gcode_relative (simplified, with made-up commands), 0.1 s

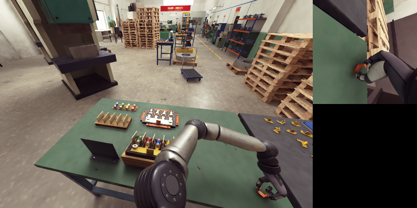R -373 -285 874, 25 23 -94, -68 73 0, 13, tips 13 20 104, 13 55 105, 6 37 56, -9 34 51. Base. Head -80 38. Camera 63 -88 1457, 14 -78 -62, -98 -17 0

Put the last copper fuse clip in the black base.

G91 G1 X0.5 Y-0.3 Z7.5 A0.0 B0.0 C0.3 S0.0
